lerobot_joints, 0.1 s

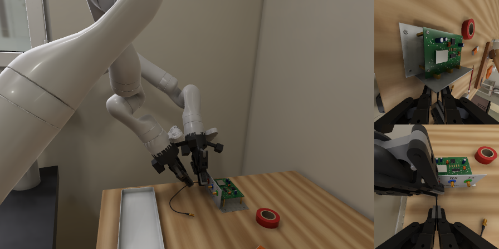R joints 17 42 -39 107 83 55 60, 548 -74 52, 57 -13 -81, -22 -98 0, 1. L joints 11 57 -17 65 -33 57 9, 603 -74 49, -13 -65 -74, -14 -73 67, 16. Camera 237 -654 425, 44 85 -28, 89 -45 5
{"right_j1.pos": 17.4, "right_j2.pos": 41.6, "right_j3.pos": -39.5, "right_j4.pos": 106.9, "right_j5.pos": 82.7, "right_j6.pos": 54.8, "right_j7.pos": 60.1, "right_grip.pos": 1, "left_j1.pos": 11.1, "left_j2.pos": 57.3, "left_j3.pos": -17.4, "left_j4.pos": 64.9, "left_j5.pos": -32.6, "left_j6.pos": 56.6, "left_j7.pos": 8.6, "left_grip.pos": 19}

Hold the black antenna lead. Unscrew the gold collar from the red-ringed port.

{"right_j1.pos": 17.3, "right_j2.pos": 41.6, "right_j3.pos": -39.5, "right_j4.pos": 107.0, "right_j5.pos": 82.7, "right_j6.pos": 54.7, "right_j7.pos": 60.0, "right_grip.pos": 1, "left_j1.pos": 21.8, "left_j2.pos": 54.6, "left_j3.pos": -7.8, "left_j4.pos": 59.2, "left_j5.pos": -23.4, "left_j6.pos": 61.2, "left_j7.pos": -4.7, "left_grip.pos": 26}
